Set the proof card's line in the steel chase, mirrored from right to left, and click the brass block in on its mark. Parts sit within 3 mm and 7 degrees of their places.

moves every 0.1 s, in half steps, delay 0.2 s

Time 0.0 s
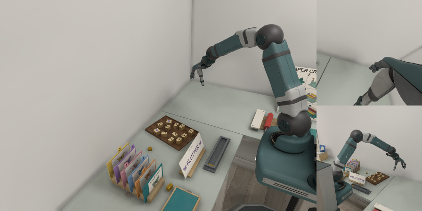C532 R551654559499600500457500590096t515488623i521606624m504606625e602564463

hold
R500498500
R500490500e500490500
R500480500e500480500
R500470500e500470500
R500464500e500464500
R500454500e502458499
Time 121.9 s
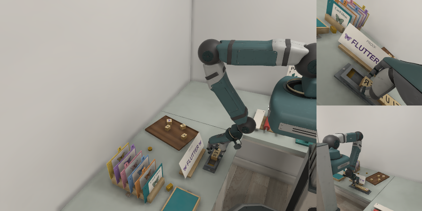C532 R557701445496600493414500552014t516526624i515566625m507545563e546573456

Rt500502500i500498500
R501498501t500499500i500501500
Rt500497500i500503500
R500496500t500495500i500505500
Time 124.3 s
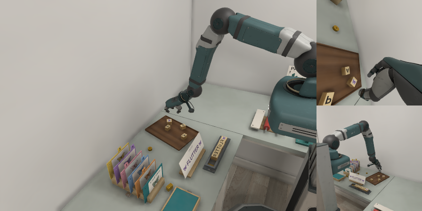C532 R509681516505590544401498516025t516519624i515575625m506543574e559549472

R491538511
R497522503
R499510499
hold
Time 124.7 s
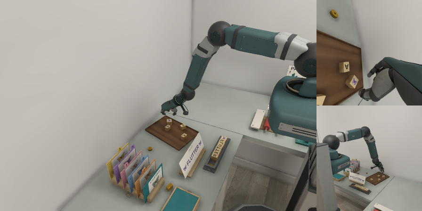C532 R504690523507589545401500515025t516519624i515575625m506543574e558561475

hold
hold
hold
R500514500499502501500i500499500
R500528500497502500500
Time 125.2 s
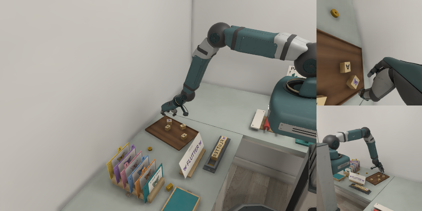C532 R504691523507589545401500515025t516519624i515575625m506543574e558563475

R501536501
R500538500
R500534500
R500526500
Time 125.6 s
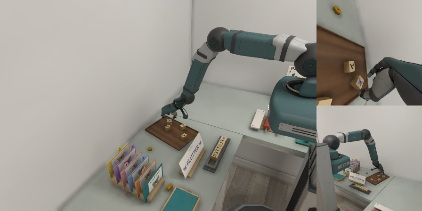C532 R504697523507589544401500516024t516519624i515574625m506543574e558567475

R501518499
R500510500
R500506500499502501500
hold
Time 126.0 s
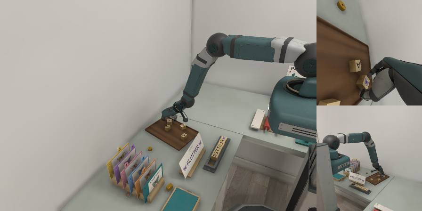C532 R504702523507589544401500516024t516519624i515574625m506543574e558573475

R500500500500500500500
hold
Rt500505500i500495500
Rt500510500
Rt500506500i500495500
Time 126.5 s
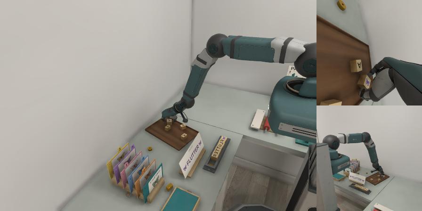C532 R504703523507590544401500516024t516519624i515574625m506543574e558574475

Rt500503500i500495500
Rt499499500i500499500
Rt500503499i501496499
Rt500508498i501492498m500500497
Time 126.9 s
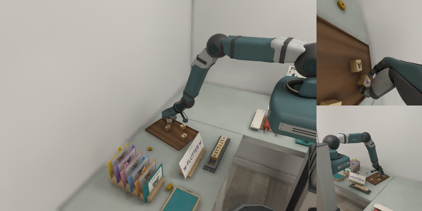C532 R504703523507590544401500516016t516525624i515569626m506543574e558574475

Rt501510498i501490498
R500496500m500500497
R500486500499502501500t501510498m500500497
R501476501497506506500i501490498m500500497
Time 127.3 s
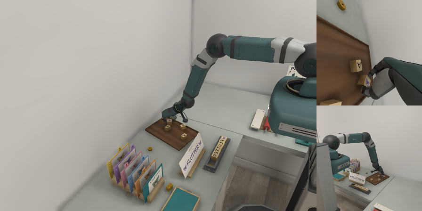C532 R504702523507590544401500516013t516527624i516568625m506543571e558573475

R506472503489518512500m500500497
R508472506480532523500m500500497
R512482508474544531500
R514490509471550537500i501490497m500500497
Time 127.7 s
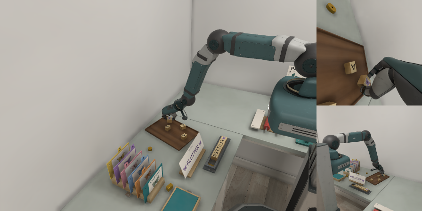C532 R505698523505592538403495526013t516527624i516568626m506543567e558570475

R512500508471546534500
R512508508476538530500
R510516505483528523500m500501499
R506520503489518515500
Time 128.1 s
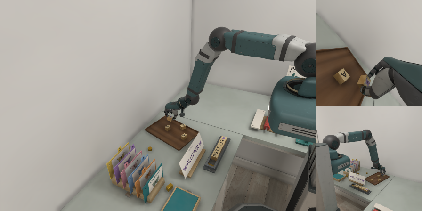C532 R507697524489598518423480561013t516527624i515568625m506543564e560569478

R504518502
R500512500499502501500
R495510494
R489510488500498500500
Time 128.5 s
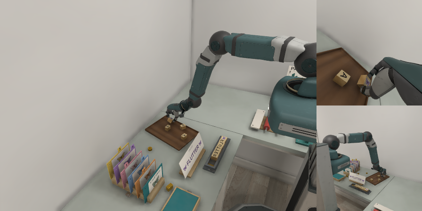C532 R507700524484598514430479568014t516527624i515568625m506544563e561572479

R491506490
R496502496500498500500
hold
R500500500
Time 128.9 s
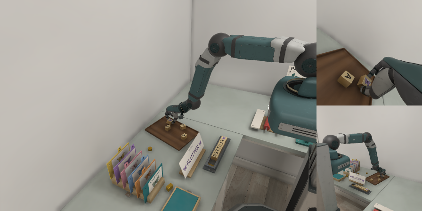C532 R506702522484598514429479567013t516527624i515567625m506544563e560574478

Rt501507498i501493498
R500500500t500503500i500498500
R500498500t500499500i500501500
R500496500t500497500i500503500
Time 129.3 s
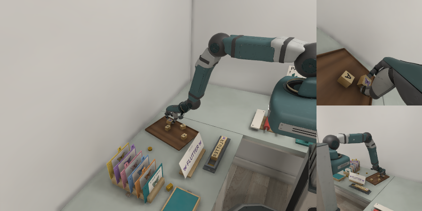C532 R506702522484598514429479567014t516527624i515568625m506544563e560574478

R500496500t500495500i500505500
R500494500t500493500i500506500m500499505
R500492500i500503500m500500506
R500488500i500501500m500500506
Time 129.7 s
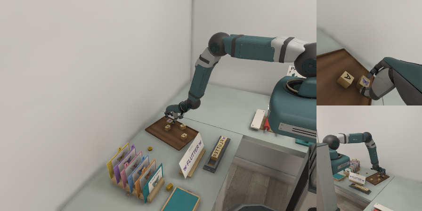C532 R506701522484598514429479567020t516523624i515572625m506544563e560573478

R500480500499500499500m500500506
R497456503498496491500m500500505
R494436503495492483500
R490452504493488474500
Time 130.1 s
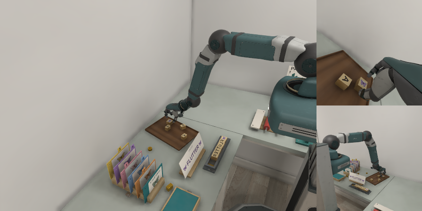C532 R506696522486598513428481566025t516519624i515574625m506543573e560567478

R488482505489486470500
R491502505491488478500
R496508504496494490500
hold
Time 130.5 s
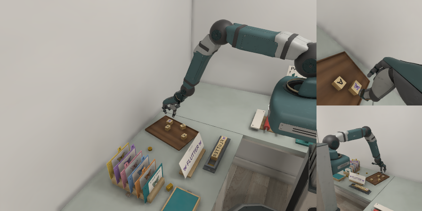C532 R504690523501600507421497561025t516519624i515574625m506544574e560560477

hold
R500500500500500500500
hold
hold
R500504500496508504500t500501500i500499500
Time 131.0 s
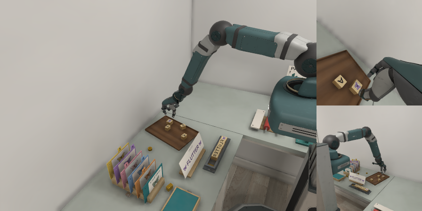C532 R504691523504600506420500560025t516519624i515574625m506544574e560561477

R503508500491518508500i499500500
R506516500485528513500i499500500
R506524500484532518500i500501500
R504532499486528515500i501500500
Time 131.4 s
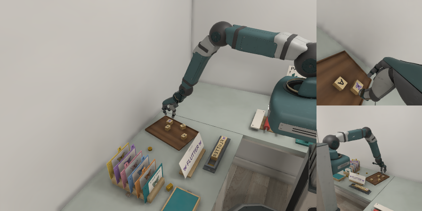C532 R505693523499600499427500569025t516519624i515574625m506544574e560563478

R504536499490520509500
R503534500494512505500
R503528500
R500518500
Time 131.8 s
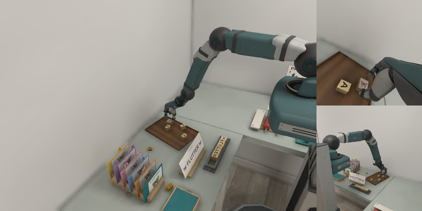C532 R505699523491599492439500579025t516519624i516575625m506544574e561568478

R500510500
hold
R500502500
hold
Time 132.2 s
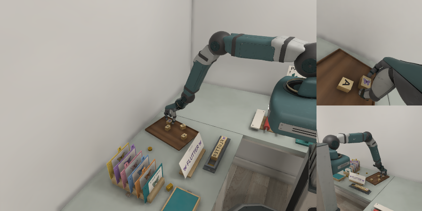C532 R505702522490599492439500579025t516519624i516575625m506544574e561572478

hold
Rt499506500i499495500
Rt500501500i500499500
Rt500505499i500495499m500500499
Rt500504500i500495500m500500501
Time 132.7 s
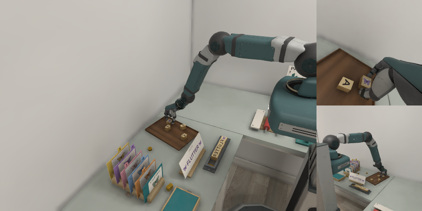C532 R505702522490599492439500579020t515522624i515572625m506544574e561572478

Ri500496500m500500501
Ri500497501
Rt500501500i500498500
Rt500505499i500494499m500500498
Rt500509498i501491497m500500497
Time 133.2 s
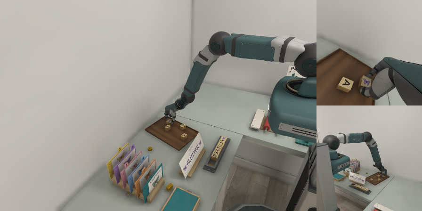C532 R505702522490599492439500579016t515525624i515569626m506544574e561572478

Rm500500497
R500498500t500511498i501490498m500500497
R500484494t501511498m500500497
R502468485501500501500m500500497
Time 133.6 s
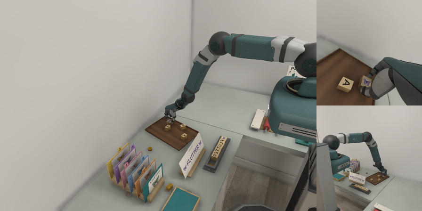C532 R505702522490599492439500579014t515526624i515567625m506544571e561572478

R509452459504498507500m500500497
R518446433511496515500
R529444404520494528500m500500497
R539446382526492541500
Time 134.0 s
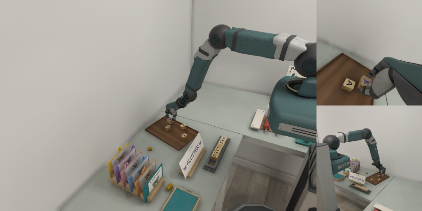C532 R507693515484599496438494578014t516527624i515568625m506544567e559561476

R548448374527490545500i502489497m500500497
R553450374522490542500
R556452377513490532500
R560454378503488521500m500501499
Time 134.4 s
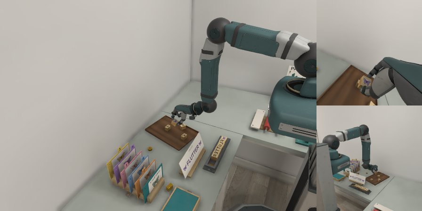C532 R514683494459591510439465571014t516527624i515567625m506544564e556557471

R566458382495488510500
R571460385491488502500
R576466391486488494500
R583478395484488488500
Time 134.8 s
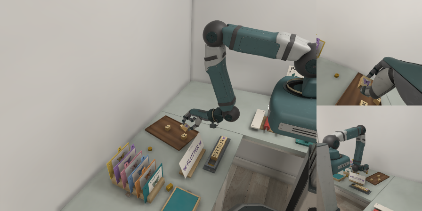C532 R529672466448585506438457566014t516526624i516567625m506545563e550557462

R589502401481488482500
R588532412483490481500
R570566434485492484500
R548590457489496488500
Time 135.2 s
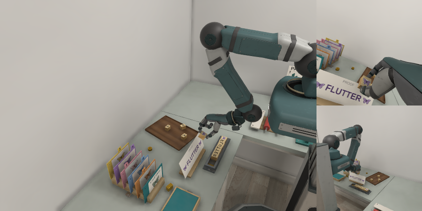C532 R548672445457590492429472565014t516526624i516567625m506545563e545561454

R525588477
R512570489
R503544497
R501522499
